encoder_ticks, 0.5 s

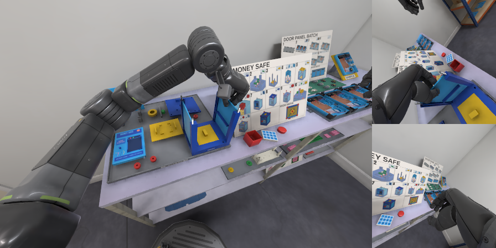R joints 131 69 -87 116 67 -92 61, 498 -352 303, 25 -9 -97, 91 -33 26, 20, tips 15 29 124, 21 64 125, 4 64 125, -13 65 121, -28 67 109. L joints 94 16 -62 93 71 -78 -1, 535 -55 194, 26 5 -97, -34 94 -4, 0, tips 16 -39 124, 22 -53 125, 4 -52 126, -13 -51 121, -27 -51 109. Torso joints 190. Base. Head 12 38. Camera 155 16 472, 67 16 -73, 20 -98 -3
3535,2828,1062,3367,2812,998,2746,20,15,29,124,21,64,125,4,64,125,-13,65,121,-28,67,109,3121,2230,1345,3111,2855,1159,2032,0,16,-39,124,22,-53,125,4,-52,126,-13,-51,121,-27,-51,109,190,0,0,2048,2180,2480

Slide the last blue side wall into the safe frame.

3535,2828,1062,3367,2812,998,2746,20,15,29,124,21,64,125,4,63,125,-13,65,121,-28,66,110,3110,2232,1341,3116,2847,1165,2033,1,16,-38,124,22,-54,125,4,-53,126,-13,-53,121,-27,-53,109,190,0,0,2048,2179,2480
